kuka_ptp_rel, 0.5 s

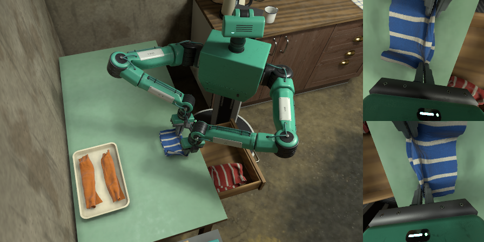R joints 110 38 -119 137 76 -76 60, 418 -161 816, 22 -11 -97, 61 -76 23, 7. L joints 92 15 -98 102 88 -68 -54, 514 -79 816, 5 -25 -97, -62 75 -22, 3. Torso joints 499. Base. Camera 1273 153 2139, -57 -20 -80, -36 93 2

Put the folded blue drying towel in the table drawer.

R: PTP_REL {A1 1.83, A2 -6.78, A3 2.74, A4 -0.61, A5 2.28, A6 -4.54, A7 5.02}
R: GRIP(5.0)
L: PTP_REL {A1 0.88, A2 5.61, A3 1.50, A4 5.30, A5 -2.06, A6 1.90, A7 0.18}
L: GRIP(0.0)
